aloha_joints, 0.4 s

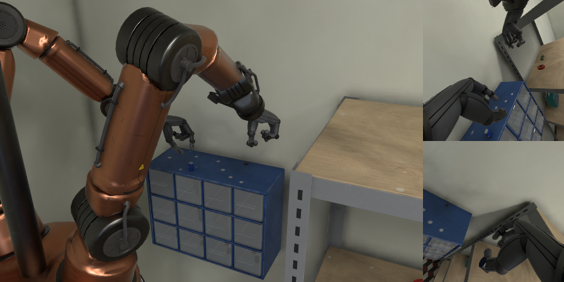R joints 28 -1 22 121 -58 28 60, 446 -299 1413, 6 6 -100, 89 -45 3, 14, tips 14 20 91, 15 57 91, 5 37 63, -9 34 56. L joints -33 23 -7 126 -45 -16 38, 423 -95 1375, 6 -42 -91, -79 53 -30, 11, tips 13 -23 104, 13 -55 105, 5 -37 62, -9 -34 55. Torso joints 427. Camera -436 -629 1838, 81 43 -40, 46 -89 -2
[-0.567, 0.398, -0.128, 2.208, -0.780, -0.274, 0.662, 0.13, 0.013, -0.023, 0.104, 0.013, -0.055, 0.105, 0.005, -0.037, 0.062, -0.009, -0.034, 0.055, 0.496, -0.016, 0.386, 2.111, -1.018, 0.495, 1.048, 0.17, 0.014, 0.020, 0.091, 0.015, 0.057, 0.091, 0.005, 0.037, 0.063, -0.009, 0.034, 0.056, 0.427]

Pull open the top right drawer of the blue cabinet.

[-0.579, 0.655, -0.212, 2.264, -0.641, -0.847, 0.360, 0.21, 0.013, -0.019, 0.105, 0.013, -0.060, 0.106, 0.005, -0.037, 0.062, -0.009, -0.034, 0.055, 0.389, 0.166, 0.438, 2.047, -1.319, 0.704, 1.595, 0.15, 0.014, 0.021, 0.091, 0.014, 0.057, 0.091, 0.005, 0.036, 0.063, -0.008, 0.034, 0.056, 0.427]
